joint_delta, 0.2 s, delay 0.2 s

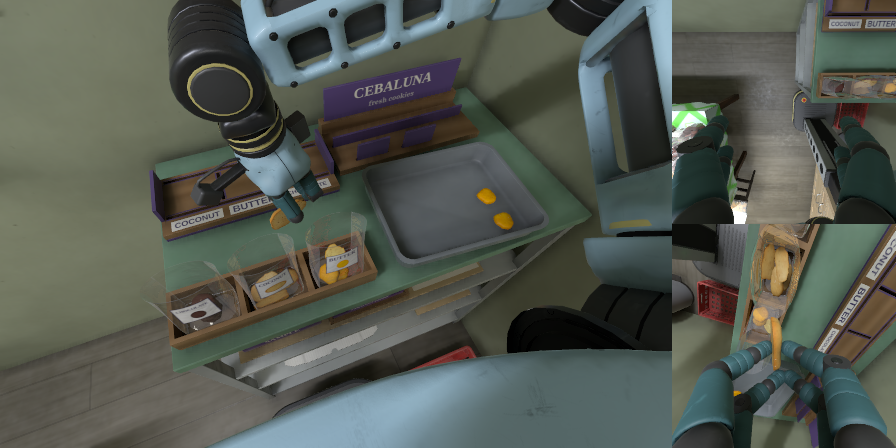R joints 121 21 -107 112 108 -86 63, 388 -58 1068, 10 -19 -98, 93 36 2, 6, tips 19 -18 130, 19 4 129, -19 6 131, -19 -5 131. L joints 154 75 -116 117 122 -115 136, 329 320 1220, 0 0 -100, 0 -100 0, 112, tips 19 66 131, 19 -66 131, -19 -66 131, -19 66 131. Torso joints 730. Base. Head -20 57. Camera 118 -22 1417, 51 -19 -84, -34 -94 0

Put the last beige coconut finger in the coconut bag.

R481371496414558484705494t500507498i500492496m500487494r500513494 L500499500500501501500500
